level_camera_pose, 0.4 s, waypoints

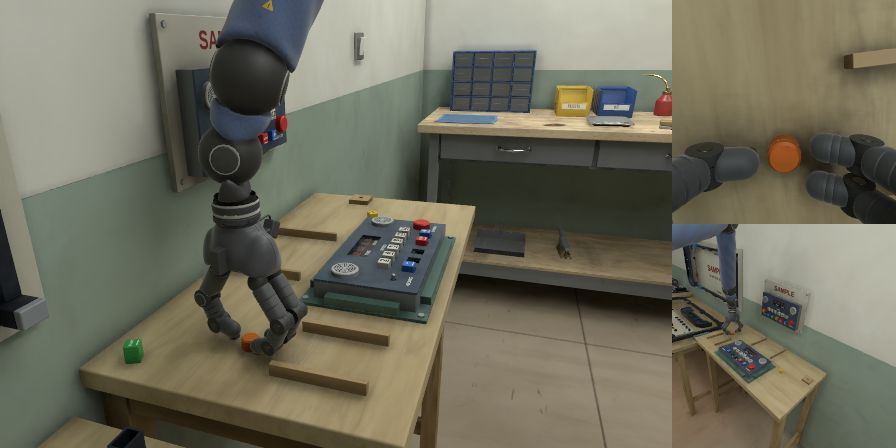R -127 391 610, 1 100 0, 87 -1 -50, 34, tips 0 -29 159, 15 27 160, -15 27 160. Base. Camera 404, -1 34 94, 100 2 0
R468598402501600500587499450034t500500500i500500500m500500500 B500500500

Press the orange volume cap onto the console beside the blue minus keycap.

R468598403501600500587499450028t500503500i500496500m500496500
